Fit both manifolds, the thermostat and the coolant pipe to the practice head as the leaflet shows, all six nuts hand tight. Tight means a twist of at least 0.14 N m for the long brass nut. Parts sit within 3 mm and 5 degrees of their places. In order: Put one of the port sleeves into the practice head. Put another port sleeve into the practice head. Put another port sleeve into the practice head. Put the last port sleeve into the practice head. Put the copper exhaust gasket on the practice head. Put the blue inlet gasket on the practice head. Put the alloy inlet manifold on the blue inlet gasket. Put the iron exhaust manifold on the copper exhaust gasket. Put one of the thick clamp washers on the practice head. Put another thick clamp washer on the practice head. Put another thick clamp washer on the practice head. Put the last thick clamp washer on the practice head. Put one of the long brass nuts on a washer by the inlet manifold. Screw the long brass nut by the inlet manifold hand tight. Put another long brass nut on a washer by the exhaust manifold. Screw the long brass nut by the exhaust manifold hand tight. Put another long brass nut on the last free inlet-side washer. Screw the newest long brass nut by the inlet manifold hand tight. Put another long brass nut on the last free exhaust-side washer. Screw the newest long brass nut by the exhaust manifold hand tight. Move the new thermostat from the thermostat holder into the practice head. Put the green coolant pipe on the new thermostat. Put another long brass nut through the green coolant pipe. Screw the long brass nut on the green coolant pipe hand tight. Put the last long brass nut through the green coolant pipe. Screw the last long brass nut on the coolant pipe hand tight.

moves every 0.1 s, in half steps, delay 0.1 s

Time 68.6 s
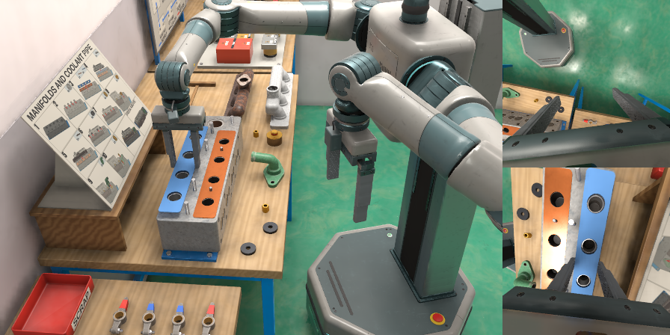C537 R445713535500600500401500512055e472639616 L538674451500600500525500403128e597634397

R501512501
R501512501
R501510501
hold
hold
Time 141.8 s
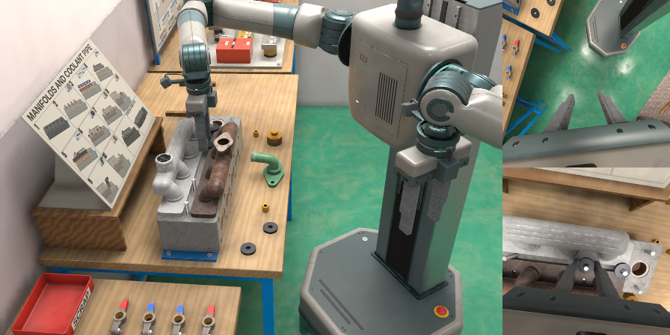C537 R457711556500600500513500599039e455642642 L570674430500600500589500546058e645631399

hold
R500504500
hold
R499506499
R497506500
R496504502
hold
R494504503
R496506504
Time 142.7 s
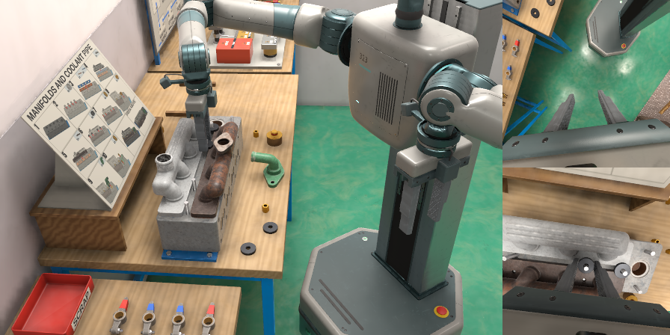C537 R457711556501600500513500599039e455642641 L570674430500600500589500546058e645631399

R496504504500500503500
R495504506
R496504507
R498506509
R499504507
R500506508
hold
R502504507
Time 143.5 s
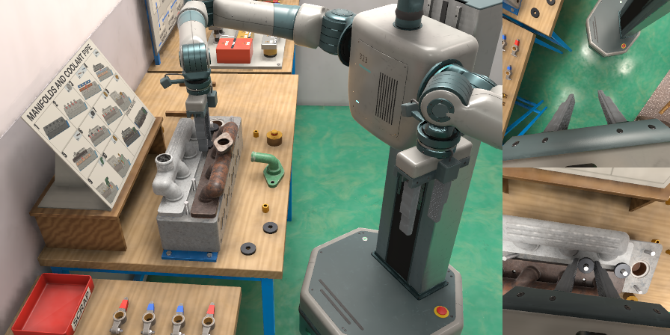C537 R457711556500600499513500599039e455642642 L570674429500600500589500546058e645631399

R503504508
R503506506
R504506504
R504506501
hold
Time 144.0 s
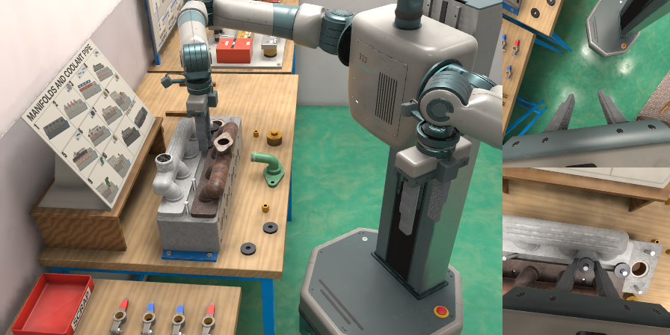C537 R457711557499600500513500599039e455642642 L570674430500600500589500546058e645631399

R504504498
hold
R503506497
R501506496
R500504494
R498504496
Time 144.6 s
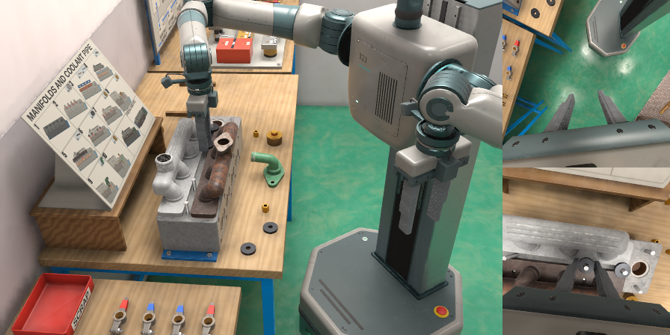C537 R457711556499600500513500599039e454642641 L570674430500600500589500546058e645631399

R496506496
R494504497
hold
R491504498
R489504498
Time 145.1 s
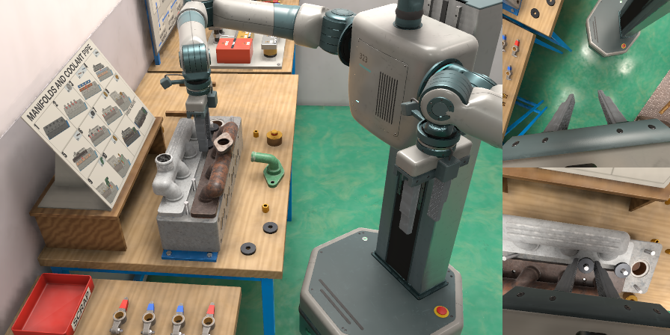C537 R457711556500600500513500599039e454642641 L570674430500600500589500546058e645631399

R491504498
R494504500
R499504501
R502504504
R506504505
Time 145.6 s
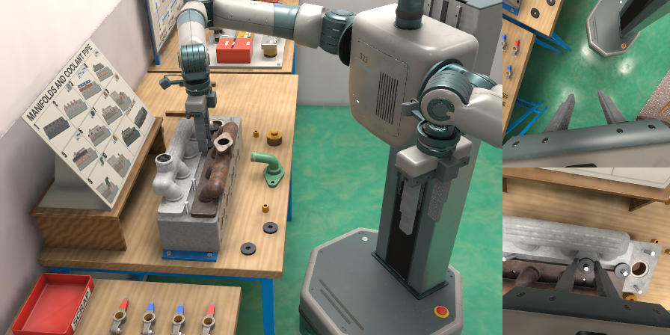C537 R457711556501600501513499599039e454642641 L570674430500600500589500546058e645631399

R507504507
R509504505
R509504505
hold
hold
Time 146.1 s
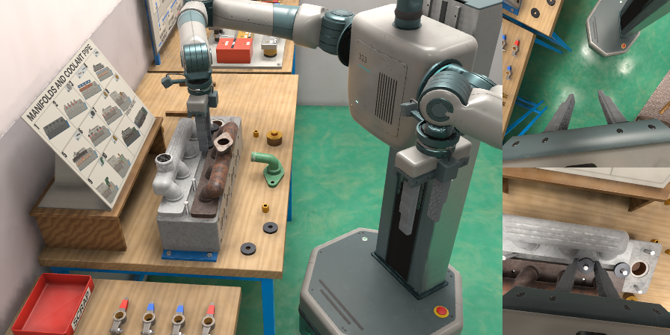C537 R457711556499600500513500599039e455642641 L569674430500600500589500546058e645631399

R504504504
R505504507
R506506508
hold
R506506511
R508506512
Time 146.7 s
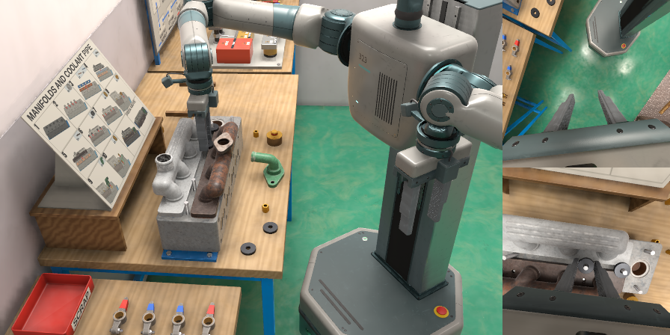C537 R457711557499600499513501599039e455642642 L570674429500600500589500546058e645631399

R509506514
hold
R502498504500500500500
hold
hold
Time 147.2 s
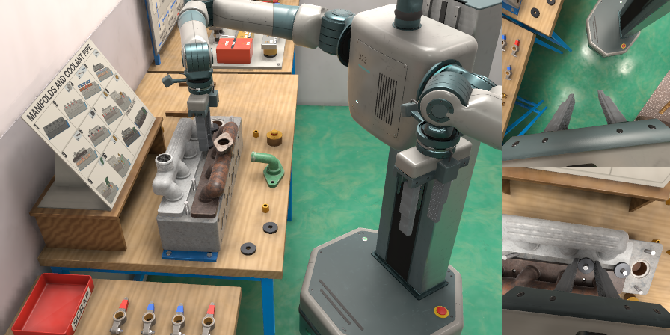C537 R457711557499600499513502599039e455642643 L570674429500600500589500546058e645631399

hold
hold
R500498503500500500500
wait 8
R501498501500500500514
R501498501500500500512
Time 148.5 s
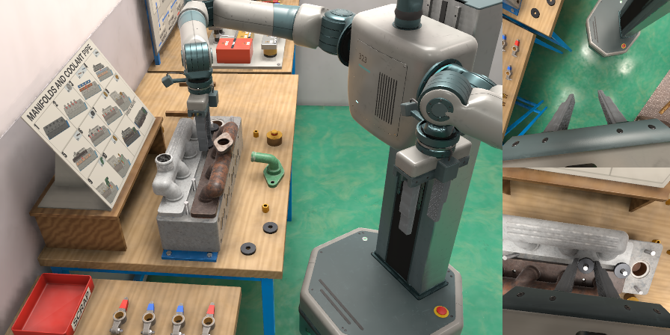C537 R457711557499600498513502599039e455642643 L569674430500600500589500546058e645631399

hold
hold
R501488501
R503460503
R504424501500498500500
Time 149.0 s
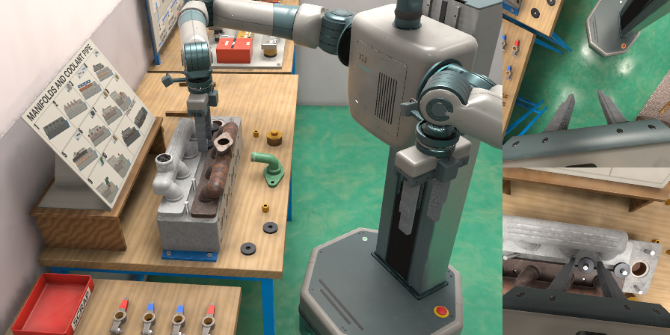C537 R457710557499600499513502599051e455642643 L569674430500600500589500546058e645631399

R506386497500494500500
R513362485501488499500
R528356466503484500500e496420451
R547372443503482500500
R571410416503480500500
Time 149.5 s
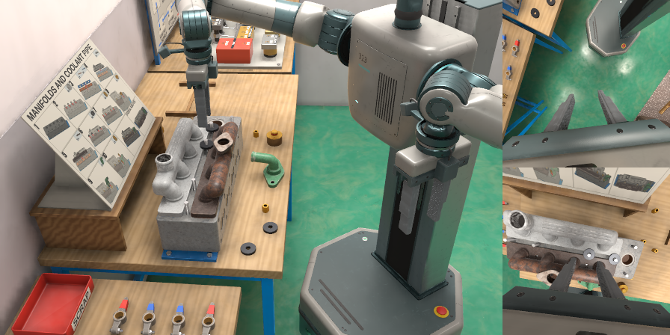C537 R460686553499600499507501600051e455632639 L569674430500600500589500546058e645631399

R586454394500480500511
R595500384500480500500
R597534382500480500500
R595554384500478500500e488506353
R594566385499478499500e496514350
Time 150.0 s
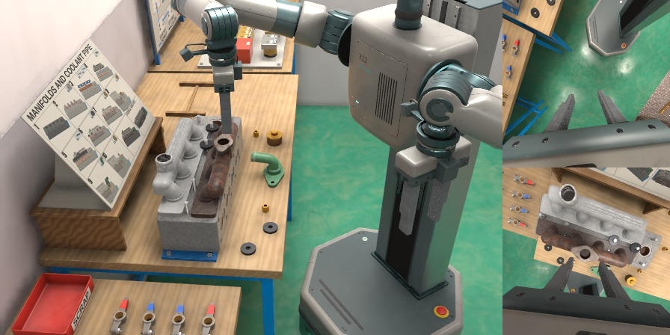C537 R477681531498600500492500600062e452623614 L570674430500600500589500546058e645631399

R594570388499480499500
R590580393499480499500
R581596403499480499500
R567616421499480499500
R547636445499482499500
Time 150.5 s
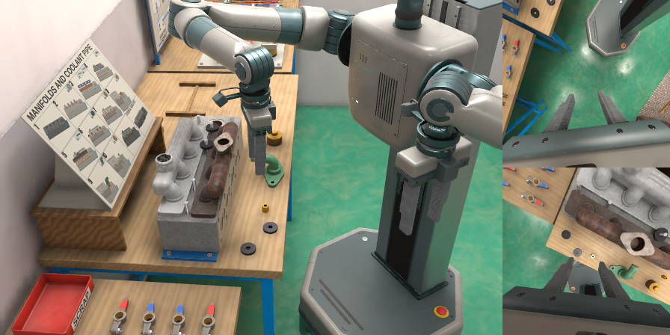C537 R495698509499600501478499597062e452627584 L570674429500600500589500546058e645631399

R528648469499484499500
R512650487499488499500
R506638497e498590487 Le499502499
R501608501
R502574504
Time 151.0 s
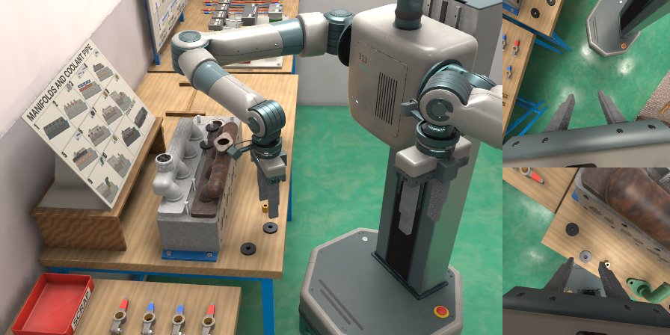C537 R500727503500600501469499595062e453646572 L569674430500600500589500546058e645631399

R500540503
hold
hold
hold
hold
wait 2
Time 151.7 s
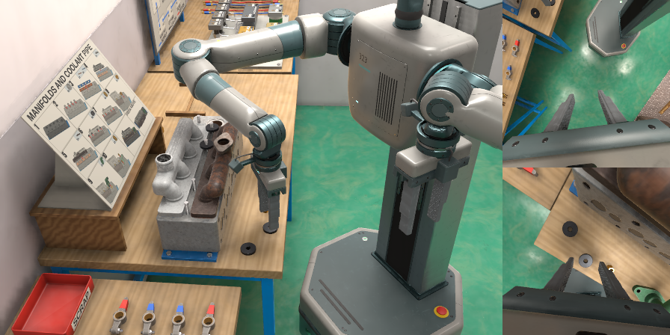C537 R500734503500600500469500595062e453652572 L570674430500600500589500546058e645631399

hold
R500498503
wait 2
R504520504
R507540504
R507548504
R504542501
R503526503
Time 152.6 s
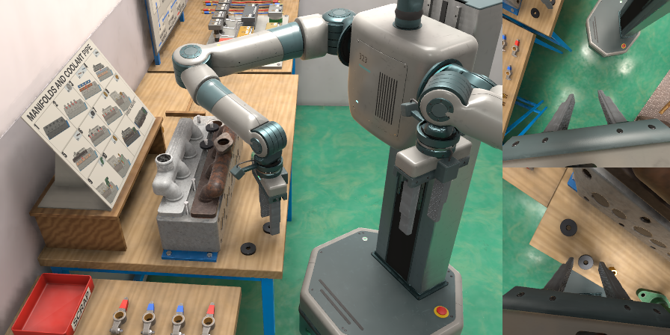C537 R501740503500600500469500595062e453656571 L570674430500600500589500546058e645631399

hold
hold
hold
R500498503499500499460
R500498503499500499460
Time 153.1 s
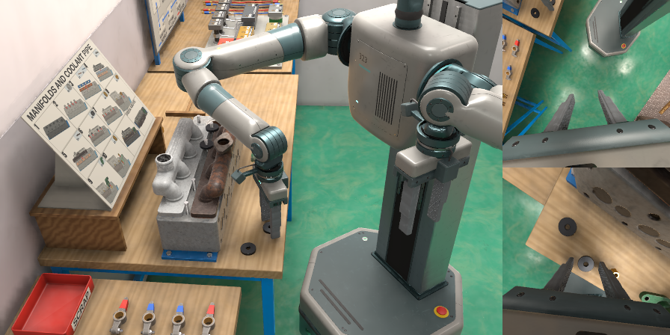C537 R501743503500600500469500595062e454658571 L570674430500600500589500546058e645631399

R501498501500500500460
R501498501500500500490
R501498501500500500490
R501498501500500500490
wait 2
R500498503
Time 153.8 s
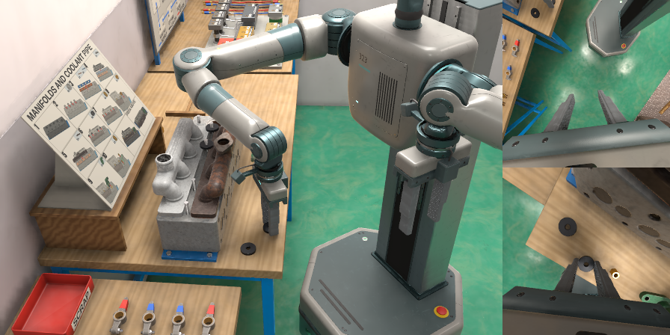C537 R501742503500600500469500595039e454658571 L570674430500600500589500546058e645631399

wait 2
R500470503
R501436501499502501500
R501392501499508501500e496428504 Le499502499
R497364503500514500500e498408509
R490344505500520500500 Le500498500
R479340508501522499500
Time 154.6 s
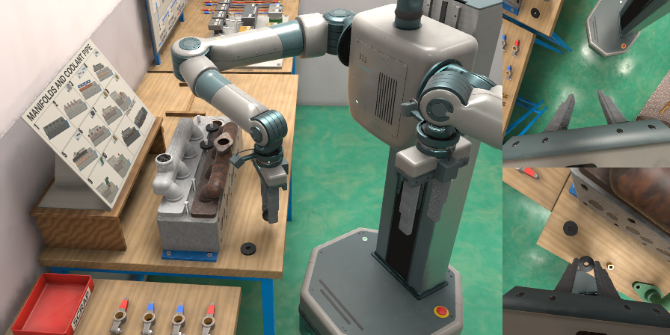C537 R501728503500600499472500596039e453649572 L570674430500600500589500546058e645632399

R454344512500524500500
R427358517500526500500
R399380522500526500500
R377402525500526500500
R358424530500526500500
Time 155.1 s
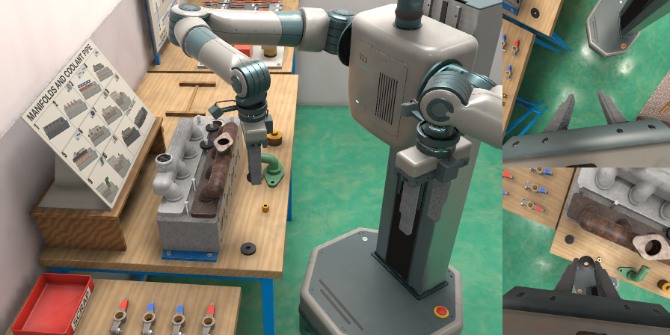C537 R490698505500600499489500599039e452630581 L570674430500600500589500546058e645631399

R349442532500526500500
R346466532500526500500
R356492531500524503500
R394540525500518503500
R437582516500512503500
